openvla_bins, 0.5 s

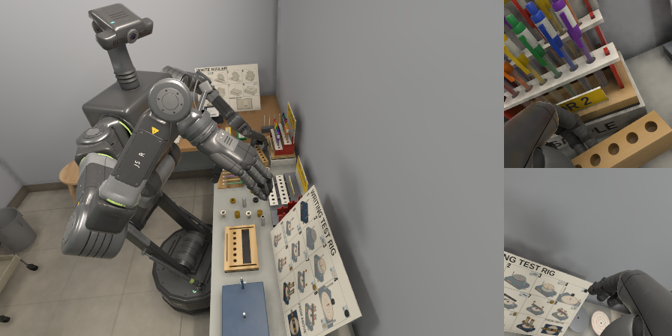R -25 32 566, 4 74 67, 97 14 -21, 96, tips 15 -12 123, 21 106 124, 4 106 125, -13 107 122, -28 104 102. L 41 -88 1417, 9 82 56, -95 25 -20, 25, tips 15 -26 124, 23 -66 125, 6 -66 125, -10 -40 62, -21 -40 56. Base. Camera 928, -4 -74 -67

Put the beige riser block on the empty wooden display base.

128 128 128 128 128 128 255 128 128 128 128 128 128 128 128 128 128 128 128 128 128 128 127 109 112 128 128 128 28 128 128 128 128 128 128 128 128 128 128 127 124 127 127 126 128 128 128
